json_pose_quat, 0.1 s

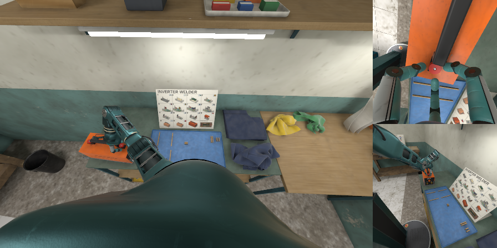R 315 442 147, -1 0 -100, 99 -17 -1, 38, tips 0 -30 152, 25 14 151, -20 12 150. Base. Camera 98 14 844, 53 10 -84, 19 -98 0
{"arm": {"position": [0.315, 0.442, 0.147], "rotation": [0.004, -0.764, -0.645, 0.001], "gripper": 0.038, "thumb": [0.000, -0.030, 0.152], "index": [0.025, 0.014, 0.151], "middle": [-0.020, 0.012, 0.150]}, "base": [0.000, 0.000, 0.000]}

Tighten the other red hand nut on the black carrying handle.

{"arm": {"position": [0.314, 0.445, 0.148], "rotation": [0.004, -0.783, -0.621, 0.001], "gripper": 0.042, "index": [0.026, 0.015, 0.152], "middle": [-0.025, 0.014, 0.152]}}
